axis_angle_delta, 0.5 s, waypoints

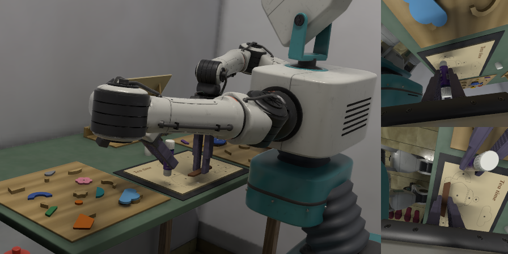R 298 59 50, 0 -1 -100, 100 7 0, 16. L 333 159 79, -10 -70 -71, 99 -14 0, 22. Camera -374 1050 469, 57 -78 -25, -79 -60 9

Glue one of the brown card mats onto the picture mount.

right position: -0.1 0.9 -0.7; rotation: 0.09 0.03 -1.00 5.0; gripper: 1.1
left position: 0.0 0.0 0.0; gripper: 0.0
